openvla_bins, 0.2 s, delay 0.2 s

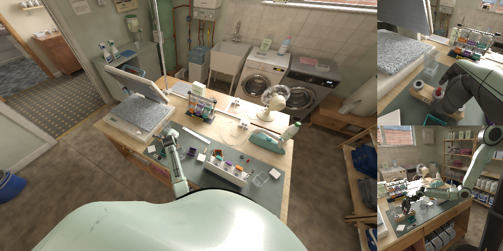R -162 105 1023, -37 45 82, 42 -70 57, 32, tips 20 21 149, 20 91 150, 8 52 90, -13 48 79. Base. Camera 944, 0 -63 -78

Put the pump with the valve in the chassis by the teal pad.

128 129 129 128 128 128 49 128 130 128 128 126 128 128 128 128 128 128 128 128 128 128
